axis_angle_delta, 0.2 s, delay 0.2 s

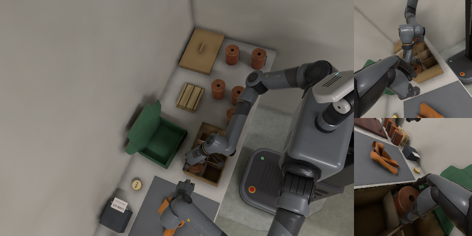R 477 209 104, 6 4 -100, 77 63 7, 55, tips 17 -2 125, 28 94 126, 6 45 63, -14 43 56. L 428 365 244, 0 -1 -100, -17 99 -1, 26, tips 16 -25 124, 25 -68 125, 6 -68 125, -13 -40 67. Base. Camera 255 445 1468, 27 -29 -92, -91 -39 -14

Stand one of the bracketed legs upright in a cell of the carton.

right position: 0.0 -0.7 3.5; rotation: 0.12 -0.31 -0.94 0.3; gripper: 5.4; thumb: 0.0 0.0 0.0; index: 0.0 -0.1 0.1; middle: 0.0 0.0 0.0; ring: 0.0 0.0 0.0
left position: 0.0 0.0 0.0; thumb: 0.0 0.0 0.0; index: 0.0 0.0 0.0; middle: 0.0 0.0 0.0; ring: 0.0 0.0 0.0
base: 0.0 0.0 0.0
